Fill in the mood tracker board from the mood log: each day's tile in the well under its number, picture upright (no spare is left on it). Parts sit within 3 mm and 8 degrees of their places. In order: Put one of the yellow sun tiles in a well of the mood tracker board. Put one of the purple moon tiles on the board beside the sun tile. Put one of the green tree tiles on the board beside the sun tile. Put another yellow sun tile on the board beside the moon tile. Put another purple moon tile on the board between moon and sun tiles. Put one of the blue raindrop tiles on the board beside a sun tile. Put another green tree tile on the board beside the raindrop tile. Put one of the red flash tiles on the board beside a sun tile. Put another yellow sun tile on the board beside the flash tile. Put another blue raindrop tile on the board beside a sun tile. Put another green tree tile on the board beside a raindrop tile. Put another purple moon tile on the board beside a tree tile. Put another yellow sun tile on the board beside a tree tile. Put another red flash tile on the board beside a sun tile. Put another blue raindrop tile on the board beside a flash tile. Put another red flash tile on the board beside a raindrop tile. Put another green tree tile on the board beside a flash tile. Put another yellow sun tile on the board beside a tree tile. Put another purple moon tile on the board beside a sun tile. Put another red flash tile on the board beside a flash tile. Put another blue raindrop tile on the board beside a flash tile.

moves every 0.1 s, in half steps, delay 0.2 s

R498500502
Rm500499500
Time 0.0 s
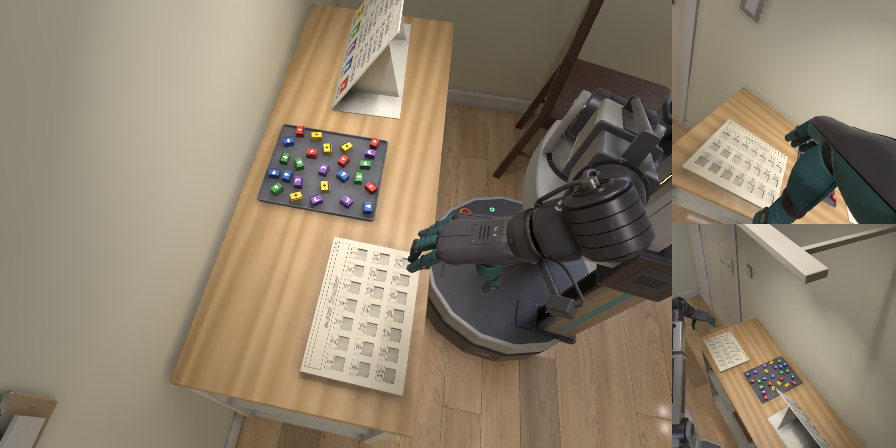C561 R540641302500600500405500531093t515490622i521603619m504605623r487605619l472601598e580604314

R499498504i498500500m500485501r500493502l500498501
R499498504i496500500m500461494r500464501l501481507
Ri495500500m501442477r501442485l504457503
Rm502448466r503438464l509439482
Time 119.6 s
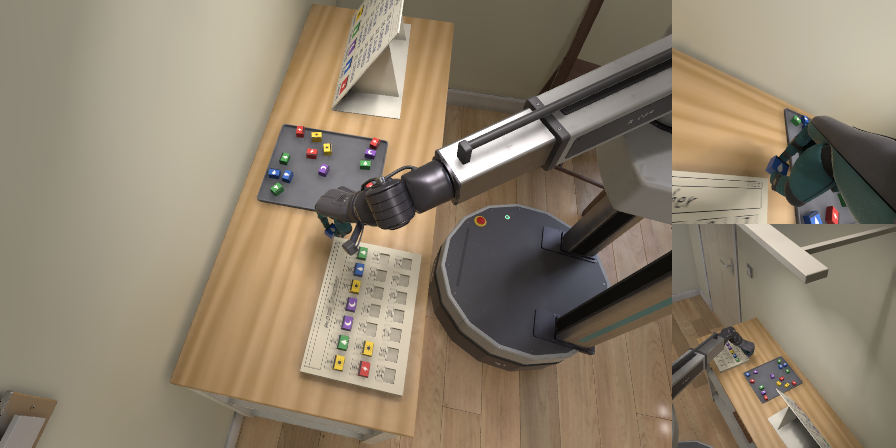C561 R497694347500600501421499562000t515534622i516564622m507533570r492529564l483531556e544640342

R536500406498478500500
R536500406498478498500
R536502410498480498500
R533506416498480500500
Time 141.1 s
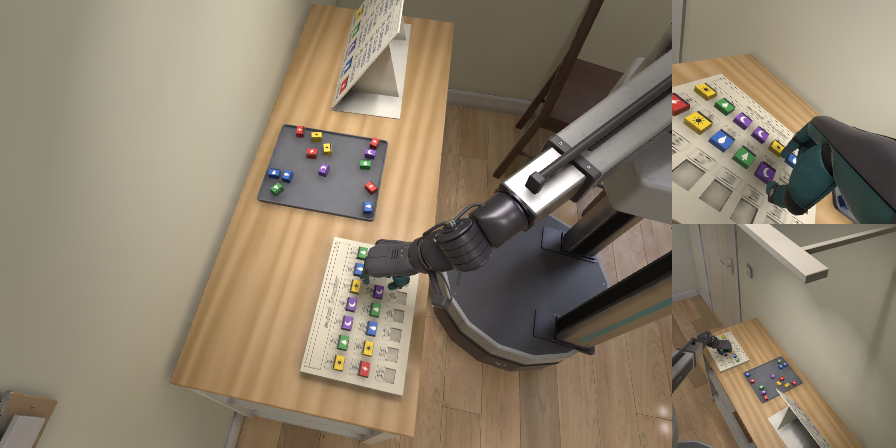C561 R519697321497600500402497521018t515522622i516574622m506535585r491531578l482532570e570643332

R471490587500494498500t500501500i500500501
R469496597500494498500t500495501i500502500r500500501
R467500601500494500500
R467500603500494500500
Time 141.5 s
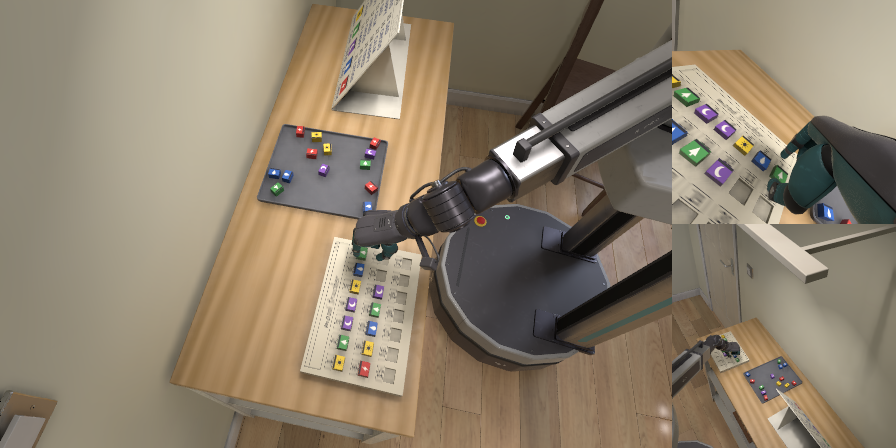C561 R514695337498600500401498516015t515525622i515573623m506536587r491531578l482532570e566640345

R467500603500494500500t500499500
R467500601500494500500
R467500603500494500500
R467500603500494500500
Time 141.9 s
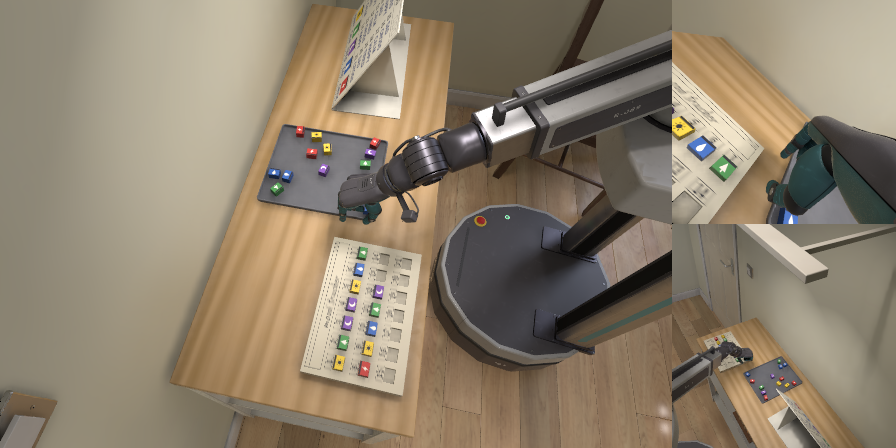C561 R507695359498600500401498511017t515522622i515573623m506536587r491531579l482532570e560640364

R465498602502494500500
R467498601502494500500
R467500601500494500500
R467500603500494500500
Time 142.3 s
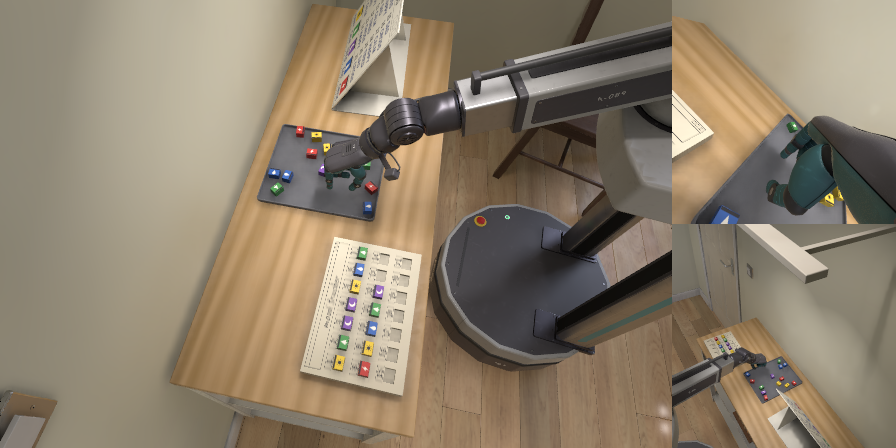C561 R499695381499600500400499506017t515523622i515573623m506536587r491531579l482532570e553640383

R467500603500494500500
R467500603502494500500
R467506599502494500500
R470518591500494498500
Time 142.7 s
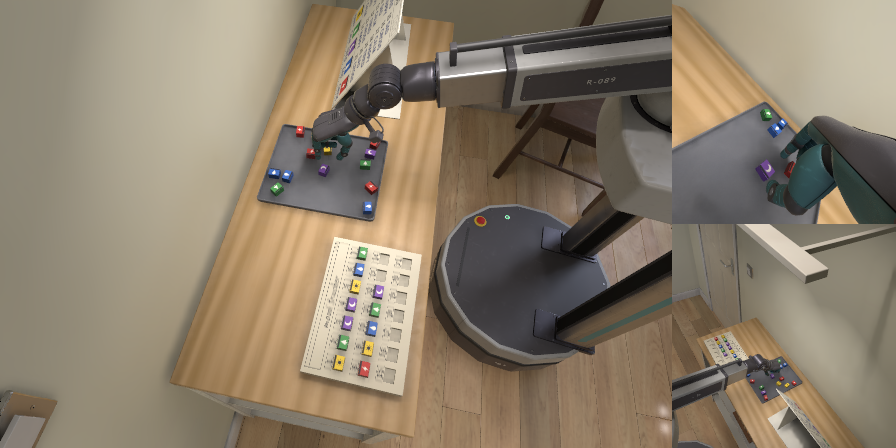C561 R491695406499600500400499500017t515523622i515573623m506536587r491531579l482532570e544640407

R476524578500494498500
R480522562502494500500
R486518547502494500500
R490514531500496500500
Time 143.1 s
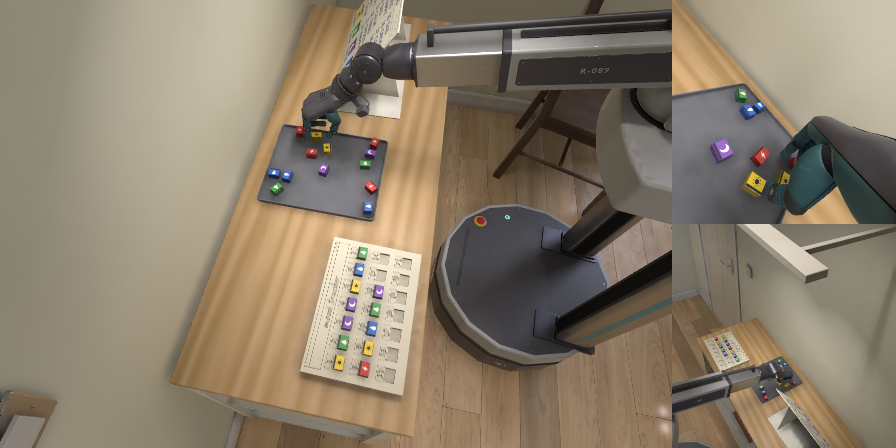C561 R486698421500600500400500495017t515523622i515573623m506536587r491531579l482532570e538643419

R493510519
R497508510
hold
R500502502
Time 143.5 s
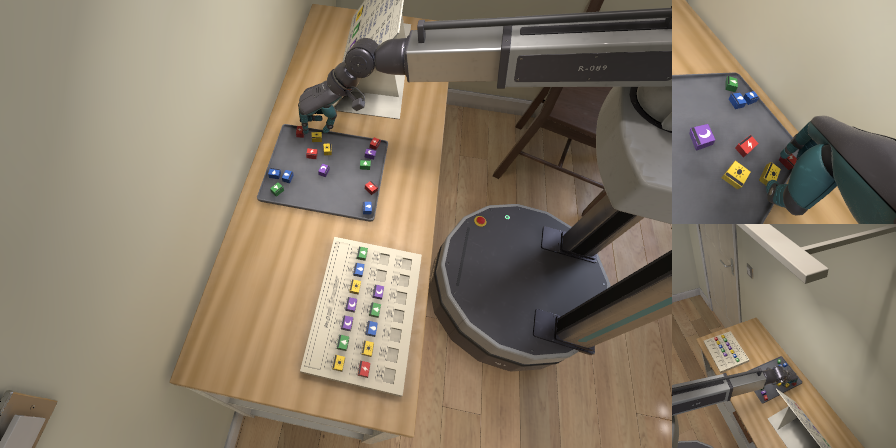C561 R484701427500600500400500493017t515522622i515573623m506536587r491531579l482532570e535646426

hold
hold
R502506500500498500500
R504512499
R502516500
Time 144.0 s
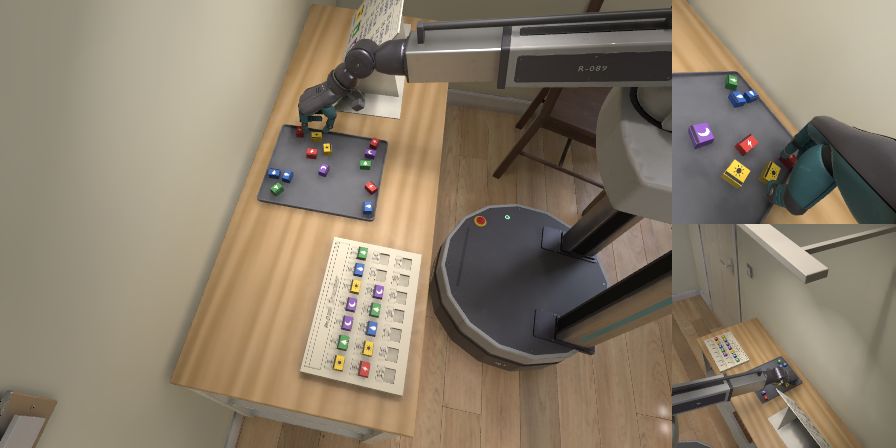C561 R484702427500600500400500492017t515522622i515573623m506536587r491531579l482532570e536647427

R500516502t500502500i500493499
R500514502t499505500i500490499
R500510500
Rt500504500i500497500
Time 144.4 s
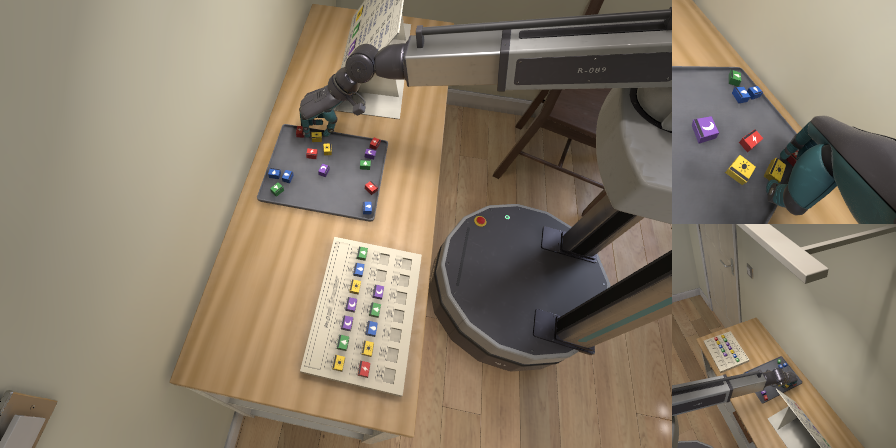C561 R485705427500600500400500492015t515523622i515570623m506536587r491531579l482532570e536649427

Rt501500500i500503500
Rt501506498i501497499m500500499r500500498l500500499
Rt501511497i501490498m500498496r500499496l501499497
Rt501516495i502484496l502499496
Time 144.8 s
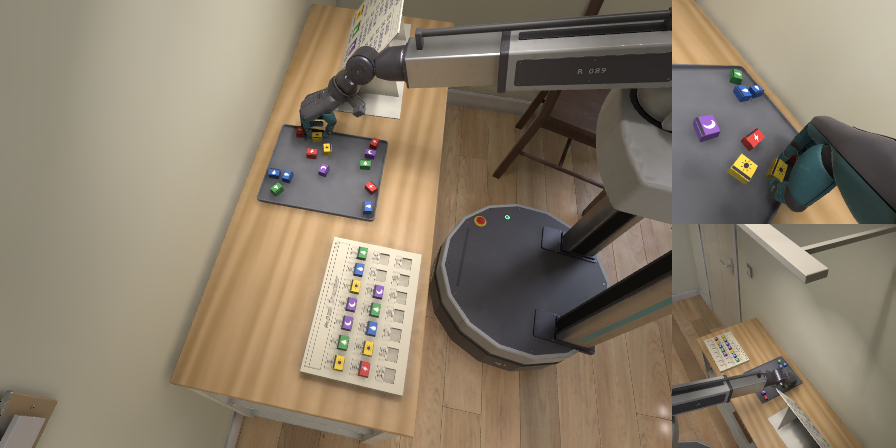C561 R485706427500600500400500492010t515526622i515567623m506536587r491531579l482532570e536650427

Ri502485497m500498496r500499496l502500496
R500498502m500498496r500499496l502500496
R500492502m500498496r500499496l501499496
R500482502m500499496r500499496l501499496
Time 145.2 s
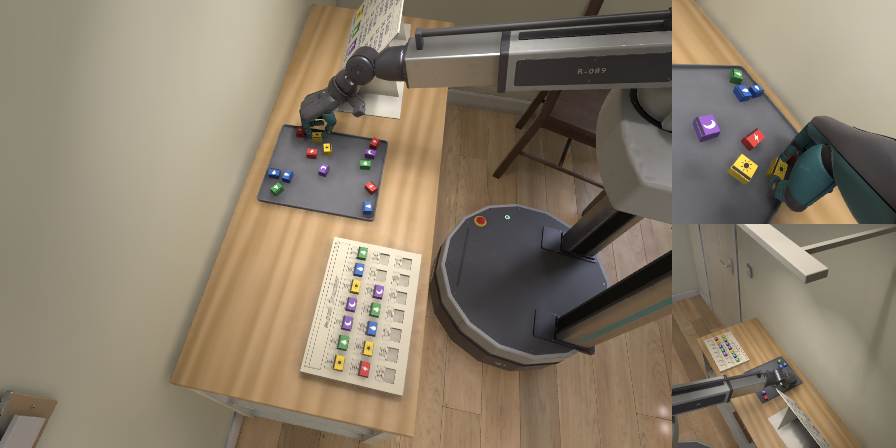C561 R485706427500600500400500492006t515529621i515565623m506534583r492530575l483531566e536650427

R500472498500504500500m500499496r500499496l501499496
R503466492500512500500i502487497m500499496r500499496
R509466481500524500500m500499496r500499496l500500497
R514470468500534500500m500499496r500499496
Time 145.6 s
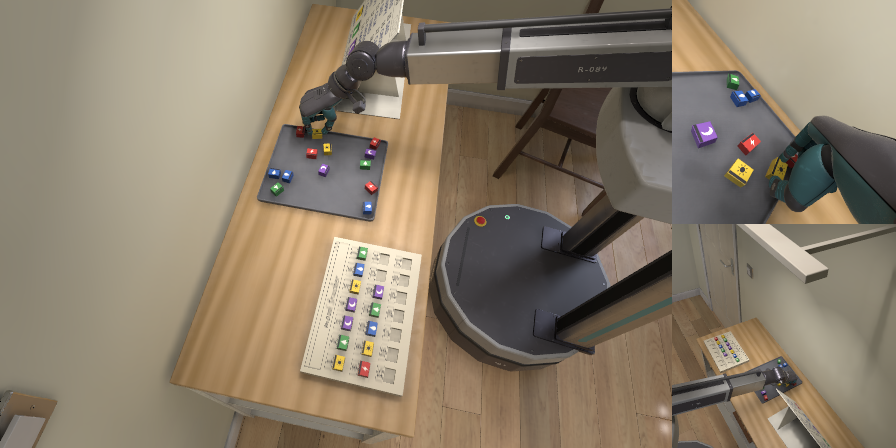C561 R485700426500600500400500496005t515528621i516564623m507532577r492529570l484530560e537645425

R520476454500538500500
R526482443500538500500t502514496m500500497r500500496l500501499
R529488433500538500500
R532492427500538498500
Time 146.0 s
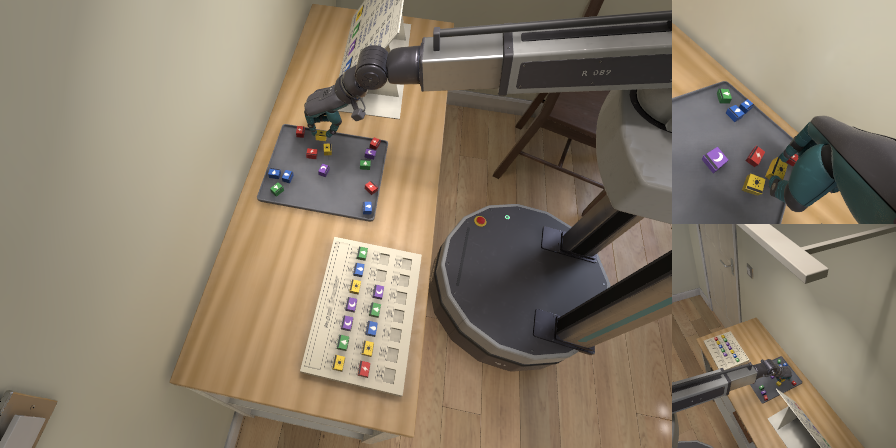C561 R489696418500600500402500520004t515529621i516564623m507531574r492528567l483530558e540641415

R534494428500540498500m500501498r500501497
R532498427500540500500
R532500427500538500500
R532502427500538498500
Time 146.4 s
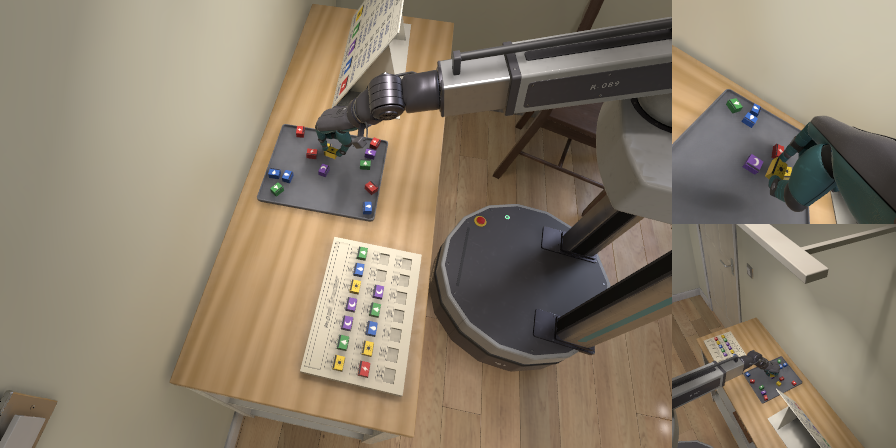C561 R496694402500600500412500547005t515529621i516564623m507532571r492529565l483531557e546639395

R532502427500540498500
R532500427500540498500
R532500427498538498500
R532502427498538498500
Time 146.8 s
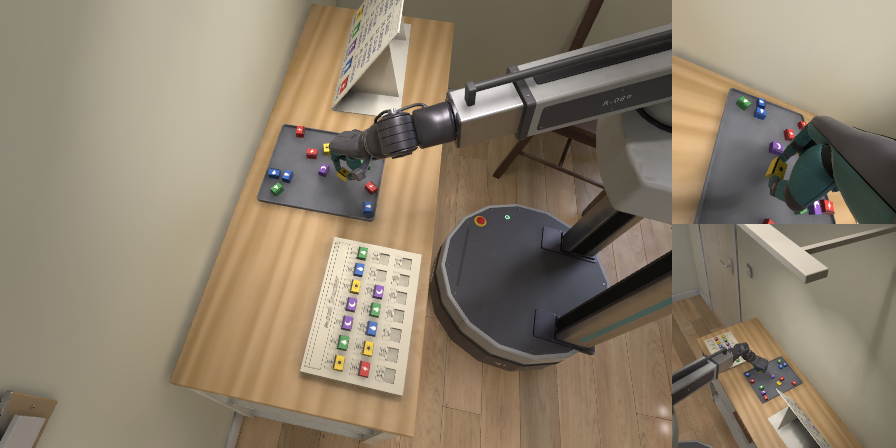C561 R503694386499600501430499571005t515529621i516564623m507533571r492529564l483531556e550639375

R532502427498538498500
R532502427498538498500
R532502427498540498500
R532502427498540498500
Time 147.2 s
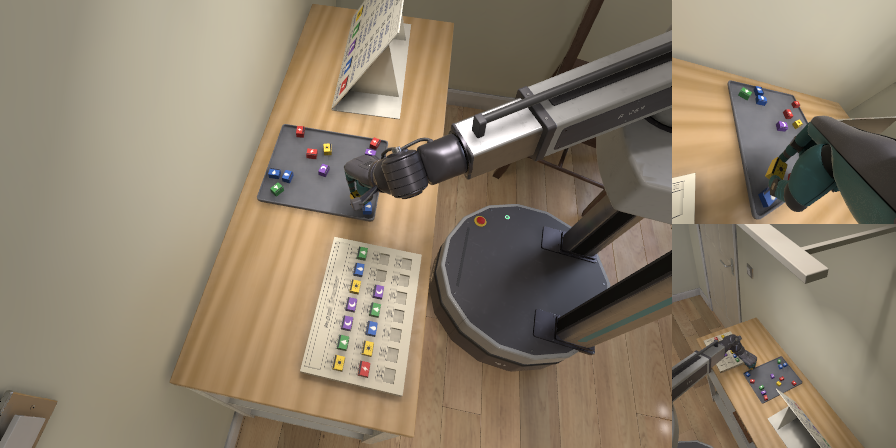C561 R510694370499600501453499588005t515529621i516564623m507533571r492529564l483531556e550639357

R532502427499538496500
R532502427499538496500
R529506433498540498500
R526512441498540498500
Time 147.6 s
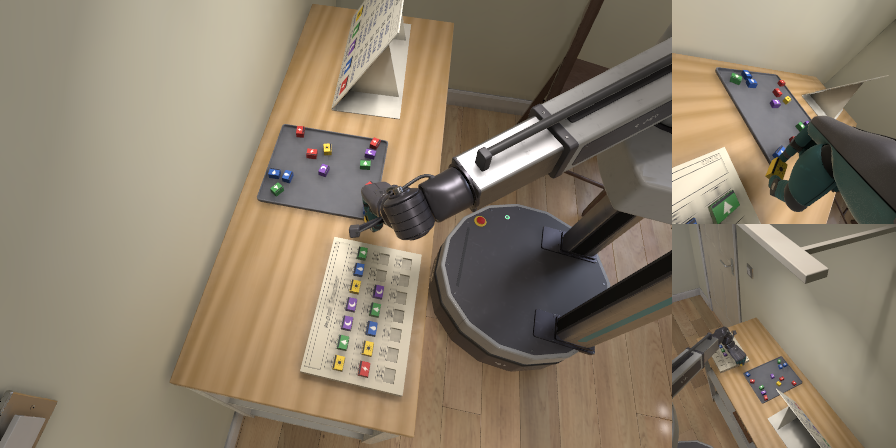C561 R517694354499600501480499598005t515529621i516564623m507533571r492529564l483531556e549640340

R520518452499538496500
R515520462499536496500
R509520475498528498500
R506518485498520498500
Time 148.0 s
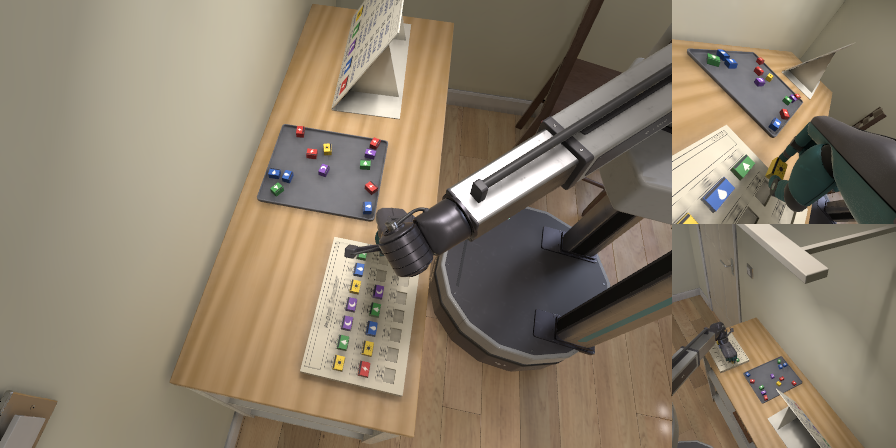C561 R523696342499600501509499600005t515529621i516564623m507533571r492529564l483531556e546642327

R503514492496512498500
R500508498
hold
hold
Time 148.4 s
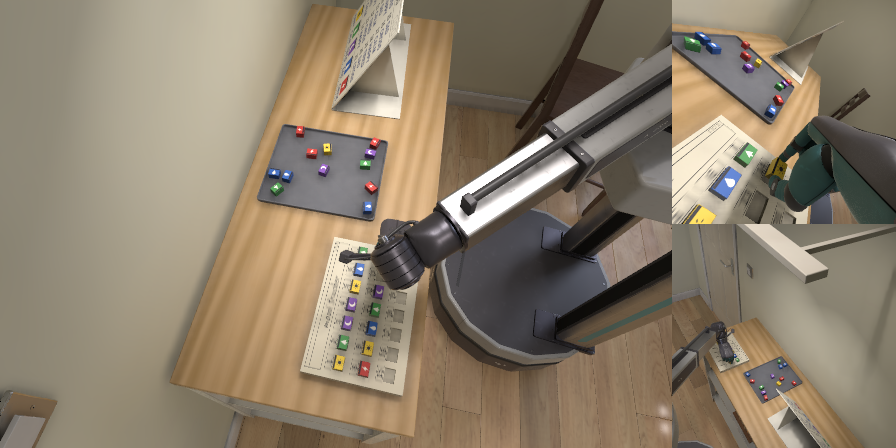C561 R524700338500600500522500598005t515529621i516564623m507533571r492529564l483531556e543645323

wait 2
R500504500502500498500
R500506498
R500508500
R500508502502500500500t502511497i501490498
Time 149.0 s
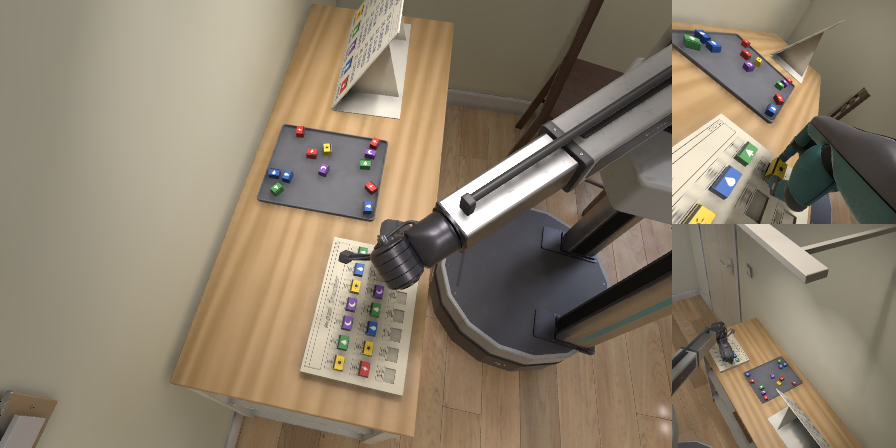C561 R524700338501600501522499598005t515529621i516564623m507533571r492529564l483531556e543646323

R500508502t501504499i501496499r500500499l501500500
R500508502t500499500i500501500r500499500l500500501
R500506502r499500500l500500501
Rt500499500i500501500r500501500l500500501
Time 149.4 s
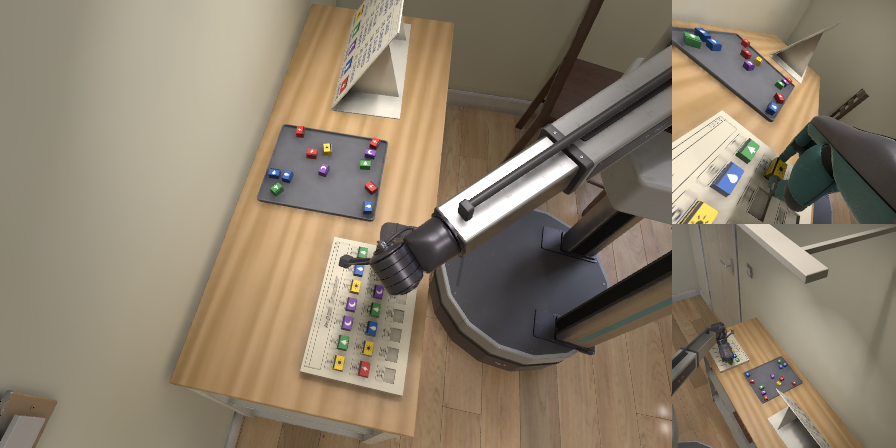C561 R525702338501600502522498598006t516528622i516565623m507533571r492529564l483531556e543647322

Rt500499500r500501500l501500500
Rt500497500i500503500r500500499l501500500
Rt500493500i500507500m500500504r500500503l500500504
Rt500492500i500509500m500500507r499501507
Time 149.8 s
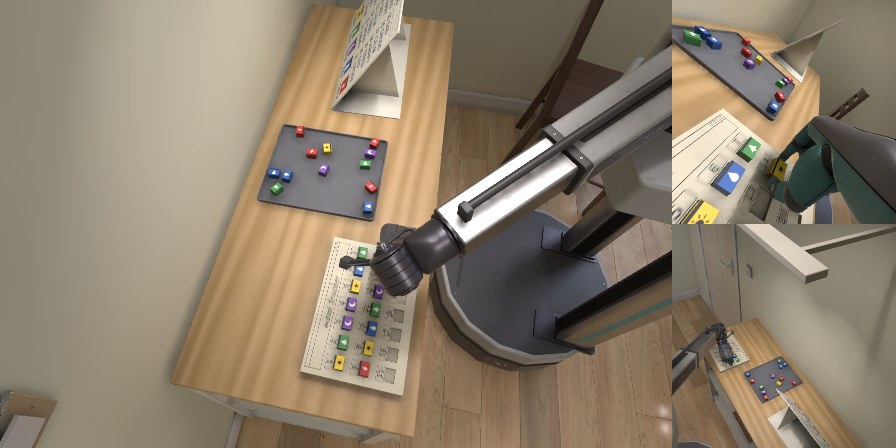C561 R525703338501600502522498598009t515526622i516567623m507533571r492529565l483531557e543648322

Rt500494500i499507500m500502511r499501506l499500509
Rm500502509l500500505
R500496502t500499500m500502506r500501507l500501508
R500488502m500502504r500500505
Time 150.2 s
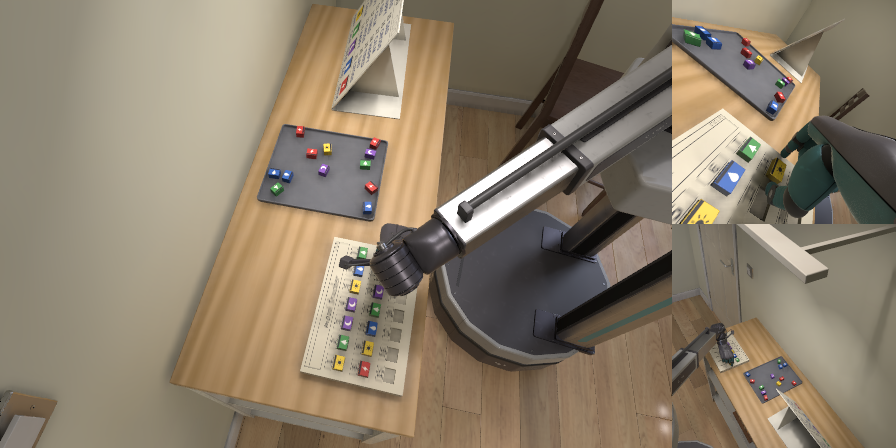C561 R525703338501600502522498598020t515519622i516575623m507533577r492530570l482531561e543648322

R498478504498496500500m500501503r500501504l500501506
R497474506498492500500m499501503r500501502l500501502
R495474509500482500500t500504500i500497500m499501503l500501502
R492478513500472500500t500505500i500496500
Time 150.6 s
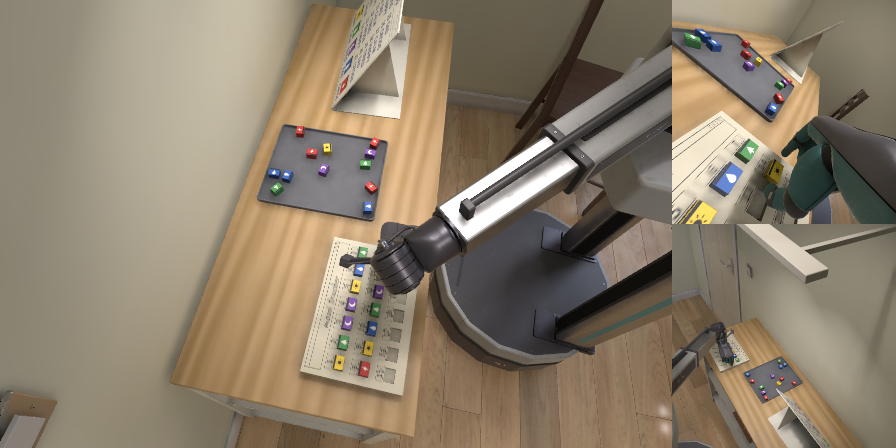C561 R525700338501600502521498598023t515518622i515576623m507535584r492530577l482532569e543646322

R490482519500464500500m500501501
R485488526500462500500t500504500i500497500
R482492530500462500500t499500500i500500501
R482496532500464500500t500505499i500495500m500499499r500499498l501500499
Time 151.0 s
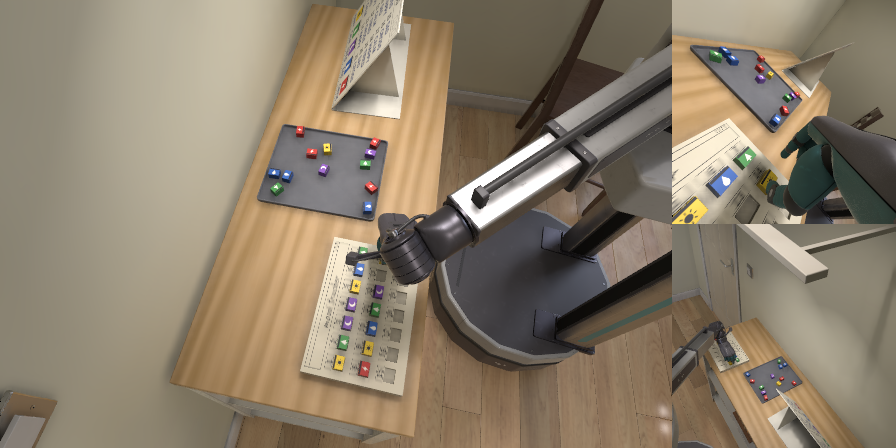C561 R523695341501600502498498600017t515523622i515573623m506536587r492531578l482532570e548641326

R483498534500464502500t500501500i500499500m500500501r499500500l500500501
R481500536500462502500i500496500m500500501
R481500536500462500500i500501500m500501501
R481500536500462500500
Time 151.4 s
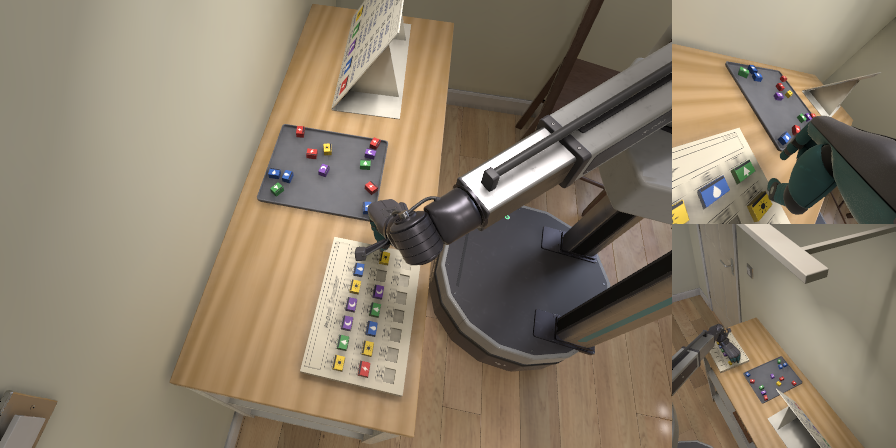C561 R519695347501600502474498597012t515526621i515570623m506536586r492531578l482532570e552640332

R481500536500464502500i500501500r500500499
R482500534498464502500
R481500536498462502500
R481500536500462502500
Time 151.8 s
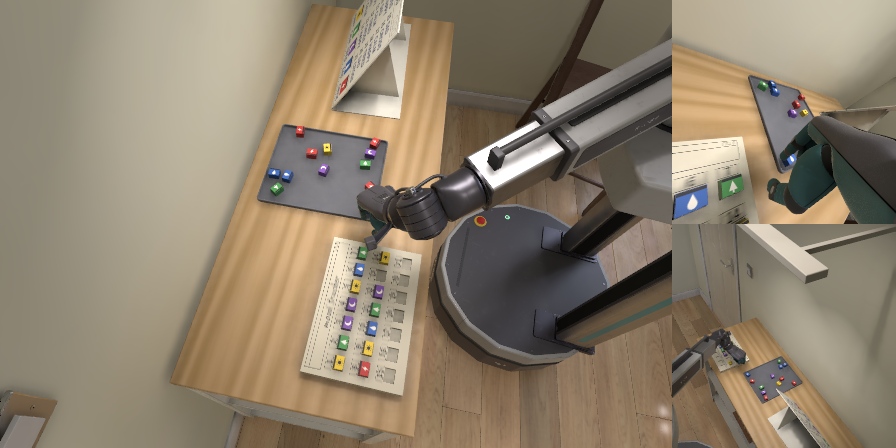C561 R515695355500600502445498583014t515525622i515570623m506537587r491532579l481532571e556640345

R482500534500464500500
R480500534500464500500
R479498536498464502500
R481498536498462502500
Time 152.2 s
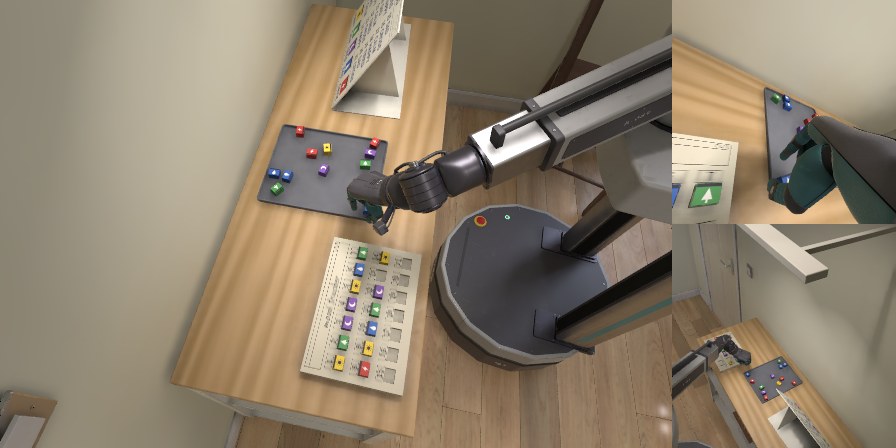C561 R511695362500600502424499565014t515525622i515570623m506537587r491532578l481532571e557640356

R481500536500462502500
R481500536500464500500
R481500536498464500500
R482500534498464500500
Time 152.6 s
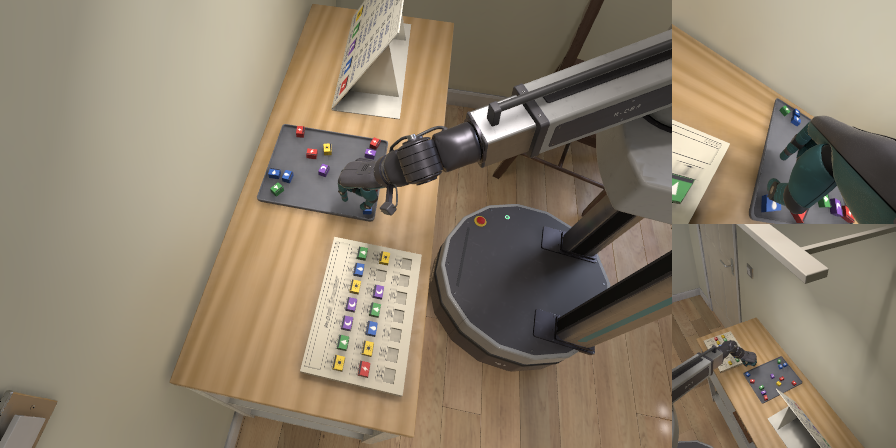C561 R507695368499600502410499544014t515525622i515570623m506537587r491532578l481532571e558640365

R482500534500464500500
R481500536500462502500
R481500536498462502500
R481500536498464500500
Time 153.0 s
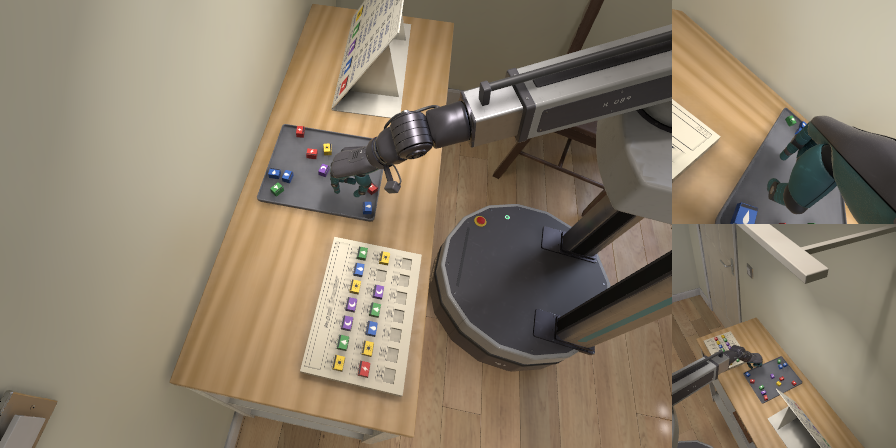C561 R503695375500600501402499517014t515525622i515570623m506537587r491532578l481532571e556639378

R479500536500464500500
R480500534500462500500
R481498536500462500500
R481498536500462500500
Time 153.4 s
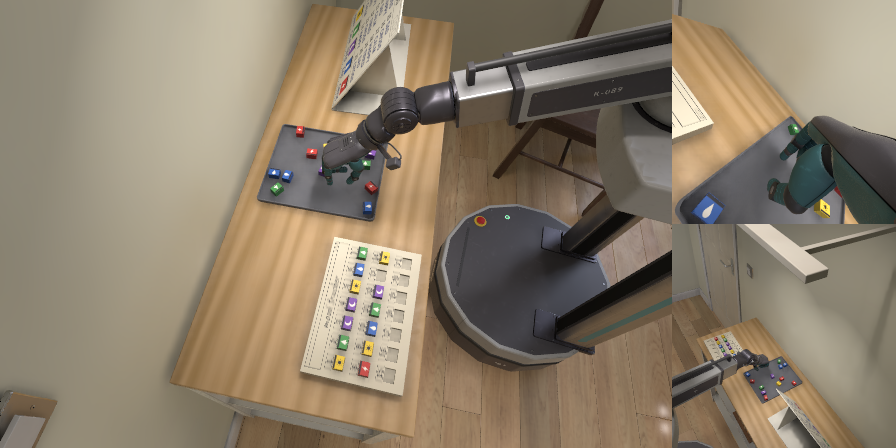C561 R498695384499600501401499486014t515525622i515570623m506537587r491532578l481532571e550640393

R481500536500462500500
R481502536498462500500
R481500536498464500500
R481500536500464500500
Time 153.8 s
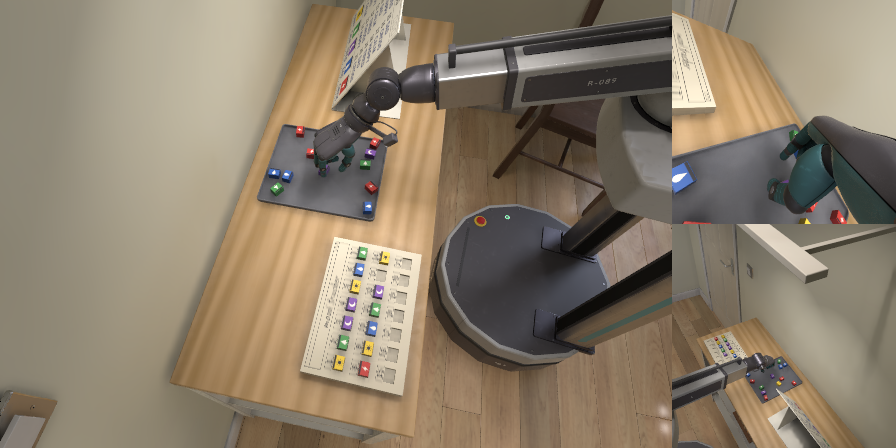C561 R494695391499600501409499458014t515525622i515570623m506537587r491532578l481532571e542640405

R482500534500462498500
R480500534500462498500
R479500536500464500500
R481500536498464500500
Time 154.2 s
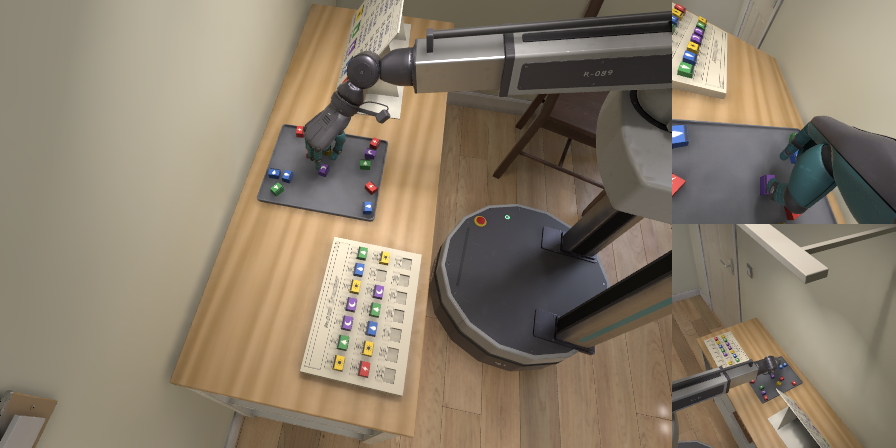C561 R490694398499600500425500434014t515525622i515570623m506537587r491532578l481532571e532640416

R482500534498462500500
R482500534500462500500
R482508534500464498500
R482520530500464498500
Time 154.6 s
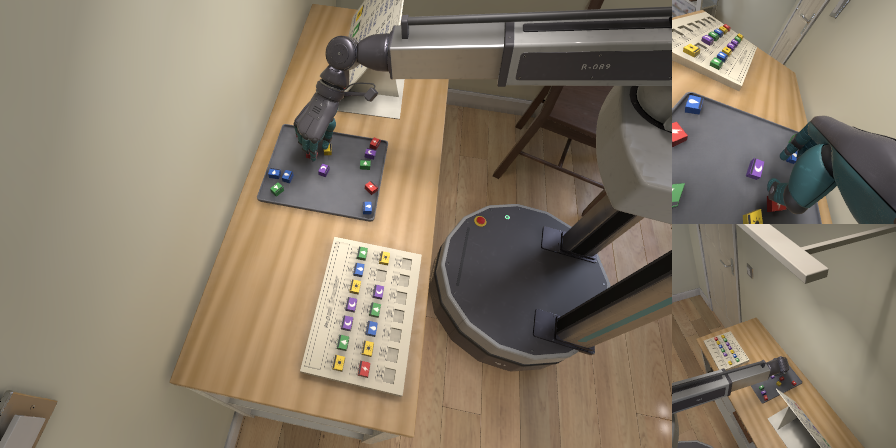C561 R487694404499600500443499418014t515525622i515570623m506537587r491532578l481532571e524641424

R485526526500464500500
R489522521500464500500
R492518515500468498500
R494514511500476498500
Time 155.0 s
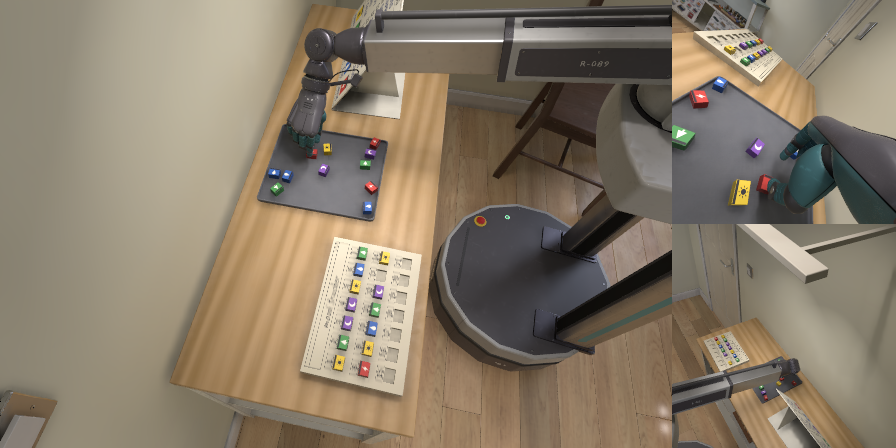C561 R483698411499600500468500405014t515525622i515570623m506537587r491532578l481532571e513644432

R497510508500486500500
R499506504500494500500
R500504502
hold
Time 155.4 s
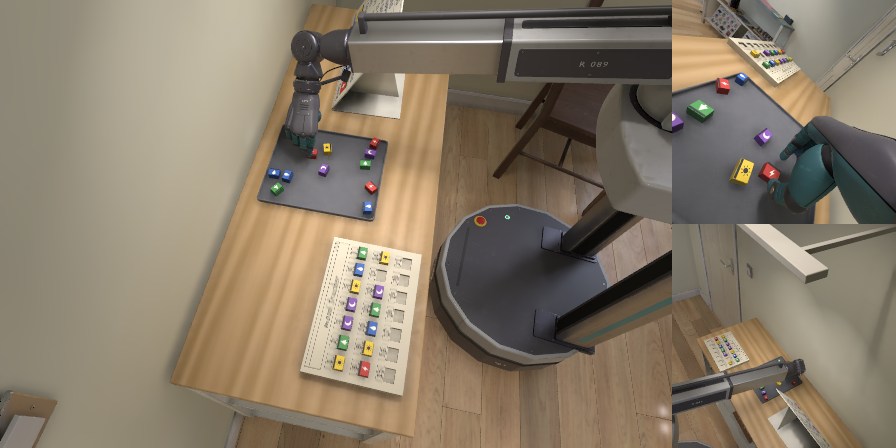C561 R482701413500600500486500401014t515525622i515570623m506537587r491532578l481532571e506647435

hold
hold
R500506500
R500512500
R500516500500502500500
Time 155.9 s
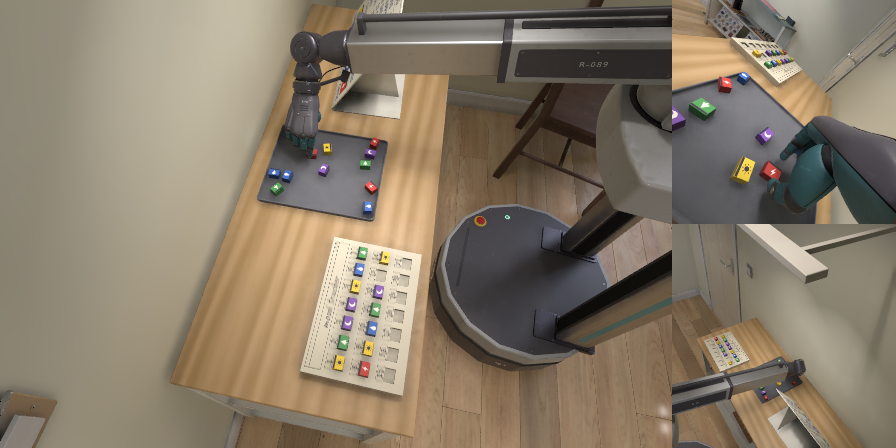C561 R482702413500600500487500401014t515525622i515570623m506537587r491532578l481532571e506647435

R502518502t500501500i500498500
R502514502t500504500i500495499
R500508502i500494499
Rt500504500
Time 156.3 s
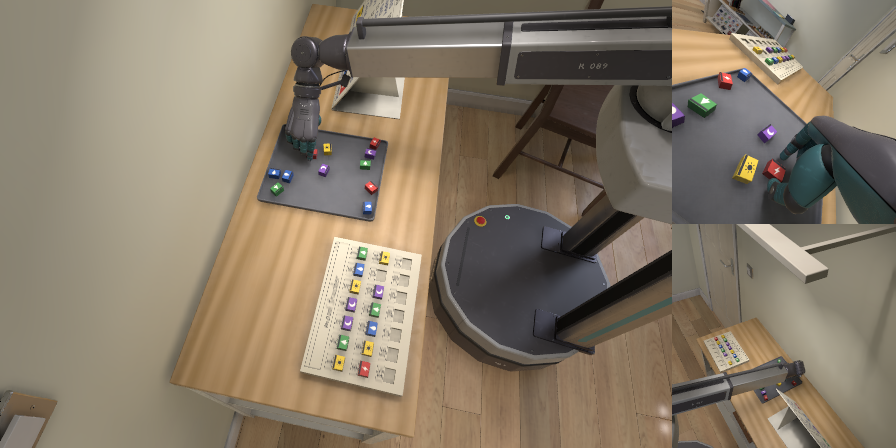C561 R482705413500600500486500401014t515525622i515570623m506537587r491532578l481532571e506650435

Rt500504500i500500501
R500500502t500504500
Rt500504500
Rt500504500i500497499
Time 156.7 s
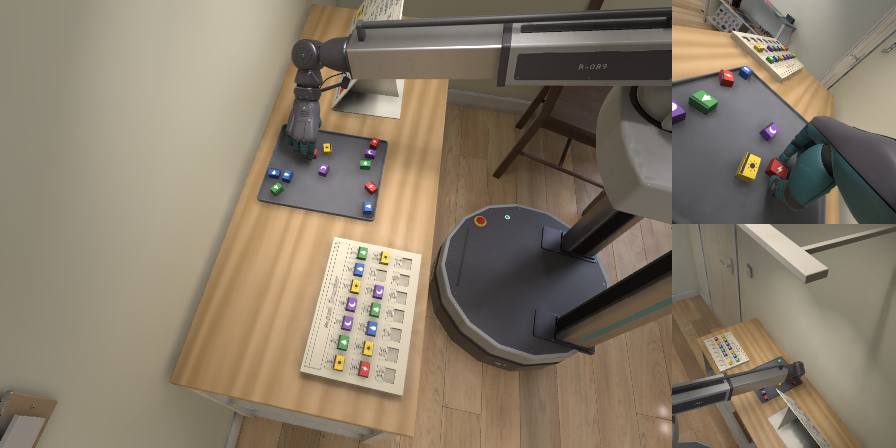C561 R482706413500600500486500401006t515529622i515564622m506537587r491532578l481532571e506651435

Rt500504500i501495499
Rt500501500i500499500
Rt501506497i501495499m500499498r500499498l501500499
Rt501512495i501489498m500498496r501499496l502499496
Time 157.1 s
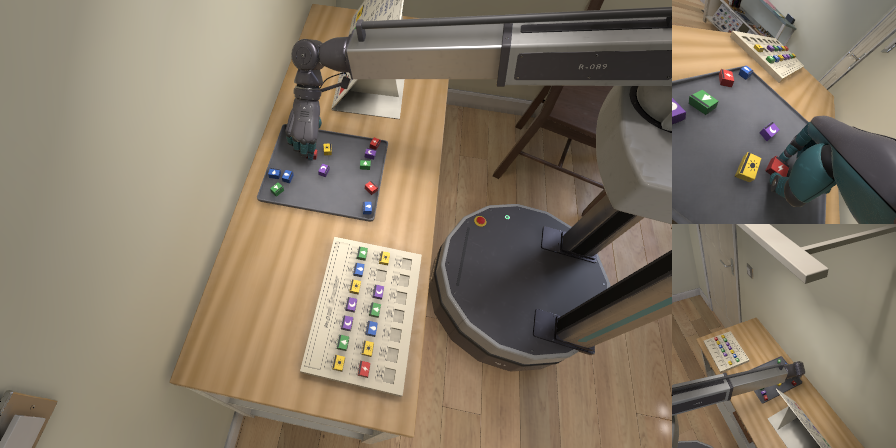C561 R482706413500600500486500401004t515532622i515565622m506537587r491532578l481532571e506651435

Rt501514494i502485496m500498496
Rm500498496r500499496l502499496
Rt501513496m500498496r500499496l502499496
Ri502486497m500498496r500499496
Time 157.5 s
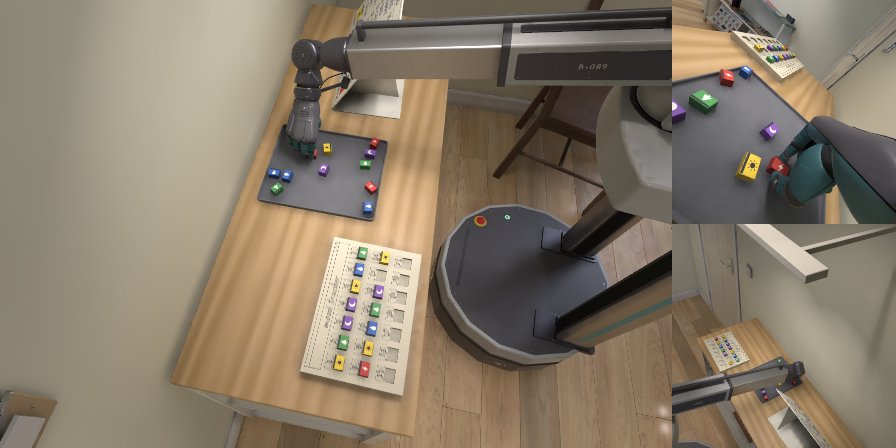C561 R482706413500600500486500401001t515534621i515564623m506535584r492531576l483531567e506651435

Rm501499496r500499496l501499496
Rm501499496r500499496l501500496
R500498500m500499496r500499496
R500490500t502514495m500499496r500499496l500500498
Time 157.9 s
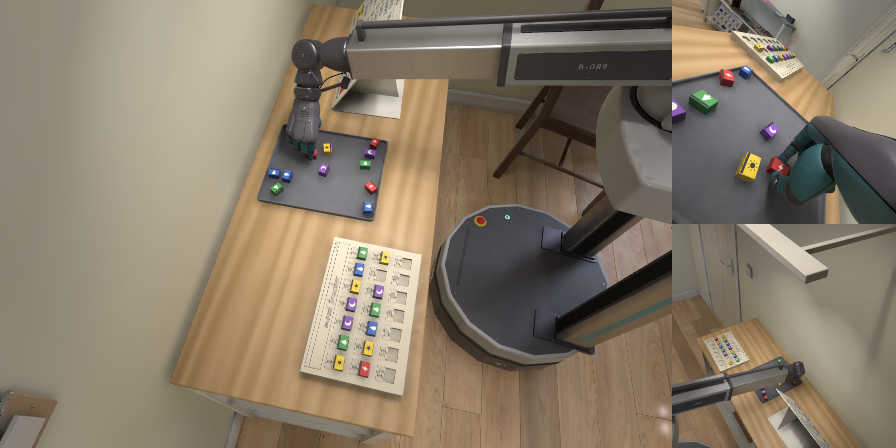C561 R482706413500600500486500401000t515534621i516564622m506533580r492530572l484530563e506651435

R500482500m500499496r500499496l500500498
R502472498500504500500
R505466493500512500500m500500496r500500496l500501499
R511466479500524500500
